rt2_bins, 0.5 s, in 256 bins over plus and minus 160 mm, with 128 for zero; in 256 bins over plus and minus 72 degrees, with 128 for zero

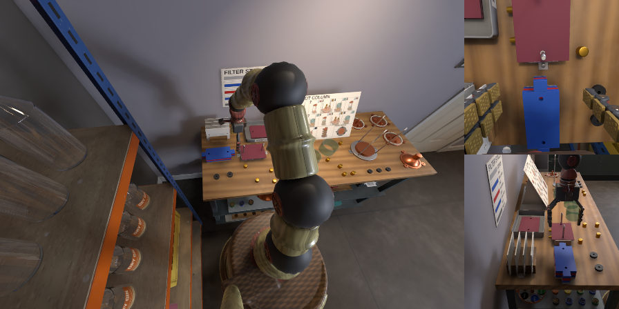R 611 -62 150, 0 1 -100, -98 22 0, 114. Base. Camera 46 167 924, 52 -19 -83, -34 -94 0

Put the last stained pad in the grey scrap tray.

0 108 52 100 128 128 128 13 128 128 128
